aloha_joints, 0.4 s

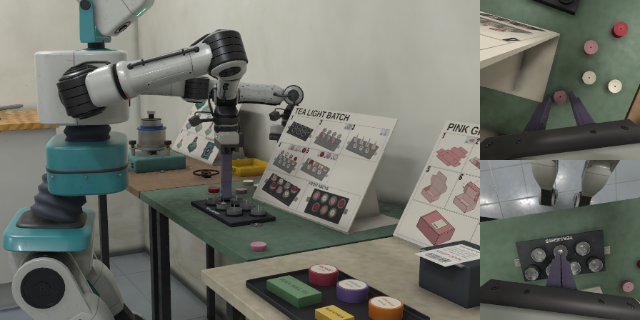R joints 107 10 -113 101 -77 68 -95, 390 1 858, 0 0 -100, 0 100 0, 1. L joints 84 20 -87 36 -89 89 -119, 620 247 833, -7 -8 -99, -71 70 0, 46. Torso joints 320. Base. Camera 146 -1644 1242, 17 97 -18, 99 -17 -1
[1.464, 0.356, -1.521, 0.636, -1.548, 1.547, -2.076, 0.36, 1.861, 0.170, -1.972, 1.761, -1.336, 1.185, -1.658, 0.00, 0.320, 0.000, 0.000, 0.000]

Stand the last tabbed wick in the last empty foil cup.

[1.447, 0.351, -1.522, 0.626, -1.551, 1.530, -2.083, 0.36, 1.834, 0.163, -1.992, 1.755, -1.366, 1.163, -1.650, 0.00, 0.320, 0.000, 0.000, 0.000]
